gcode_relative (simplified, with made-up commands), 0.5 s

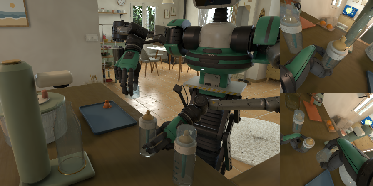R 506 -137 214, 0 0 -100, 95 30 0, 46, tips 15 13 124, 24 75 126, 6 74 125, -10 42 56, -22 42 51. L 531 -42 49, 28 -74 -61, -92 -39 5, 53, tips 15 -13 124, 24 -81 125, 6 -80 125, -10 -43 56, -22 -42 51. Base. Camera 1021 283 429, -76 -57 -32, -60 80 -1

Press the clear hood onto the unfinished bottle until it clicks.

T1 G91 G1 X25.7 Y80.9 Z-11.5 A0.3 B-0.3 C-0.5 S31.6
T2 G91 G1 X0.0 Y0.0 Z0.0 A0.0 B0.0 C0.0 S37.6
